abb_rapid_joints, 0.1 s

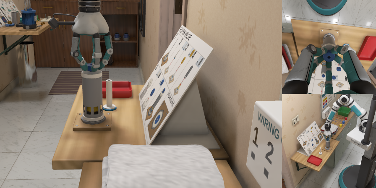R joints -26 40 118 0 22 -30, 461 193 923, 0 0 -100, 57 82 0, 28, tips 0 -22 146, 20 -6 145, 13 18 146, -13 17 146, -21 -7 146. Torso joints 823. Camera 758 -690 1157, -16 93 -33, 98 18 2
MoveAbsJ [-25.5,39.9,118.3,0.4,21.8,-30.4], vmax, fine, tool0;
g_MoveTo 27.9;
Set_thumb [0.0,-21.5,145.9];
Set_index [20.4,-6.1,145.5];
Set_middle [12.9,18.2,145.7];
Set_ring [-13.4,17.5,145.9];
Set_little [-20.6,-6.6,146.1];
Set_torso [823.3];

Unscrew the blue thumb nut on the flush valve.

MoveAbsJ [-25.6,39.8,118.3,0.0,22.0,-55.9], vmax, fine, tool0;
g_MoveTo 12.9;
Set_thumb [0.0,-6.8,138.0];
Set_index [0.7,-1.3,133.7];
Set_middle [0.5,2.8,134.7];
Set_ring [-0.8,0.2,134.5];
Set_little [-0.2,-0.6,134.3];
